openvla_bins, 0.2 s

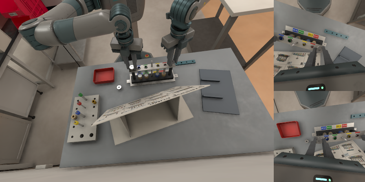R -27 -128 655, 11 46 88, 98 12 -18, 27. L 182 -151 643, 10 46 88, 87 -47 14, 27. Camera 659, -10 -46 -88

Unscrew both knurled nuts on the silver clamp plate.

128 128 128 119 88 52 0 128 128 128 118 90 52 0
